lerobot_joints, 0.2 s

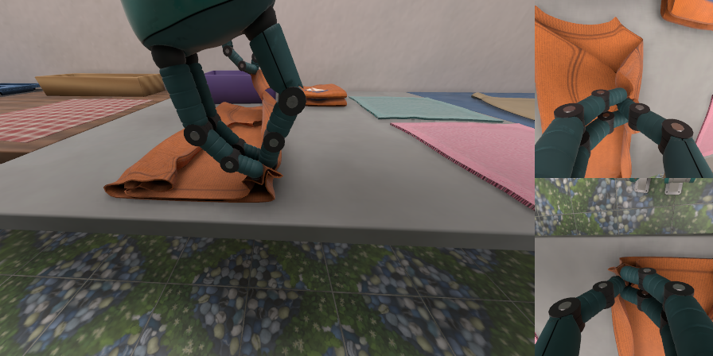R joints 127 19 -85 106 100 -94 14, 323 55 42, 4 -29 -96, -15 94 -29, 0, tips 0 -7 146, 12 5 146, -12 3 146. L joints 107 62 -66 86 -78 80 -32, 590 131 100, 5 -31 -95, 16 -94 32, 0, tips 0 2 145, 12 -5 147, -12 1 145. Torso joints 376. Base. Head 11 34. Camera 181 18 117, 81 16 -56, 20 -98 0
{"right_j1.pos": 126.7, "right_j2.pos": 19.0, "right_j3.pos": -84.9, "right_j4.pos": 105.9, "right_j5.pos": 99.9, "right_j6.pos": -94.5, "right_j7.pos": 13.7, "right_grip.pos": 0, "right_thumb_x.pos": 0.0, "right_thumb_y.pos": -7.4, "right_thumb_z.pos": 145.7, "right_index_x.pos": 11.5, "right_index_y.pos": 4.7, "right_index_z.pos": 146.5, "right_middle_x.pos": -11.5, "right_middle_y.pos": 3.1, "right_middle_z.pos": 146.2, "left_j1.pos": 106.5, "left_j2.pos": 61.7, "left_j3.pos": -65.6, "left_j4.pos": 86.4, "left_j5.pos": -78.1, "left_j6.pos": 79.8, "left_j7.pos": -31.8, "left_grip.pos": 0, "left_thumb_x.pos": 0.0, "left_thumb_y.pos": 2.1, "left_thumb_z.pos": 144.8, "left_index_x.pos": 11.5, "left_index_y.pos": -5.1, "left_index_z.pos": 147.1, "left_middle_x.pos": -11.5, "left_middle_y.pos": 1.1, "left_middle_z.pos": 144.6, "t1.pos": 376.1, "forward.pos": 0.0, "left.pos": 0.0, "turn_left.pos": 0.0, "pan.pos": 11.5, "tilt.pos": 34.4}

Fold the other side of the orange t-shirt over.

{"right_j1.pos": 127.3, "right_j2.pos": 16.2, "right_j3.pos": -85.7, "right_j4.pos": 102.9, "right_j5.pos": 100.6, "right_j6.pos": -96.2, "right_j7.pos": 13.4, "right_grip.pos": 0, "right_thumb_x.pos": 0.0, "right_thumb_y.pos": 22.1, "right_thumb_z.pos": 127.1, "right_index_x.pos": 11.5, "right_index_y.pos": -17.4, "right_index_z.pos": 134.4, "right_middle_x.pos": -11.5, "right_middle_y.pos": -18.2, "right_middle_z.pos": 133.6, "left_j1.pos": 102.5, "left_j2.pos": 64.4, "left_j3.pos": -64.5, "left_j4.pos": 88.0, "left_j5.pos": -77.4, "left_j6.pos": 76.5, "left_j7.pos": -34.5, "left_grip.pos": 0, "left_thumb_x.pos": 0.0, "left_thumb_y.pos": -24.7, "left_thumb_z.pos": 126.4, "left_index_x.pos": 11.5, "left_index_y.pos": 19.0, "left_index_z.pos": 133.3, "left_middle_x.pos": -11.5, "left_middle_y.pos": 18.6, "left_middle_z.pos": 133.9, "t1.pos": 376.0, "forward.pos": 0.0, "left.pos": 0.2, "turn_left.pos": 0.0, "pan.pos": 11.3, "tilt.pos": 34.4}
